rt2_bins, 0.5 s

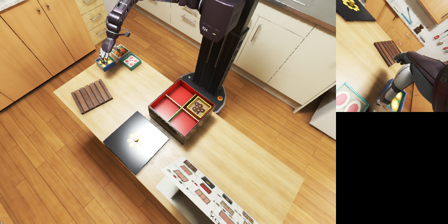R 583 -326 114, 3 1 -100, 99 14 4, 81, tips 13 -19 99, 18 98 99, 3 98 100, -10 99 97, -24 95 80. Base. Camera 936 394 879, -35 -30 -89, -67 75 2

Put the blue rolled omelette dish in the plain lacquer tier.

0 137 68 102 127 135 89 0 128 128 128 128 128 128 128 128 128 128 128 128 128 128 128 128 128 128
